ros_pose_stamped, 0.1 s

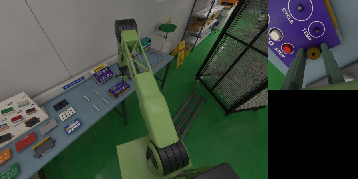R 903 17 40, 0 0 -100, 96 27 0, 32. Base. Camera 14 171 934, 63 -20 -75, -30 -95 0
pose: {position: {x: 0.9026, y: 0.0166, z: 0.0397}, orientation: {x: 0.604, y: 0.797, z: 0.001, w: 0.001}}
gripper: {position: 0.0323}
base: {forward: 0.0000, left: 0.0000, turn_left: 0.000}

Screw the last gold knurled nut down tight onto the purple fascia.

pose: {position: {x: 0.9027, y: 0.0166, z: 0.0397}, orientation: {x: 0.457, y: 0.889, z: 0.001, w: 0.000}}
